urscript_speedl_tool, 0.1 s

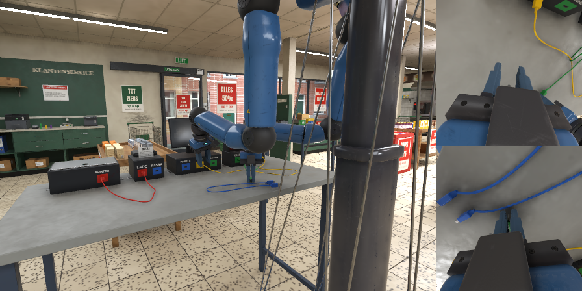R 141 302 1008, 1 100 0, -99 1 10, 9. L -66 223 1020, 5 91 41, 85 -26 47, 32. Base. Camera 320, 0 15 99, 100 1 0

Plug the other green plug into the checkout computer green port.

speedl(in_tool([0.000, 0.000, -0.030, 0.00, 0.00, 0.00]), a=5) # right
rq_move(255) # right
speedl(in_tool([0.000, 0.000, 0.000, 0.00, 0.00, 0.00]), a=5) # left
rq_move(169) # left
set_base([0.000, 0.000, 0.00])
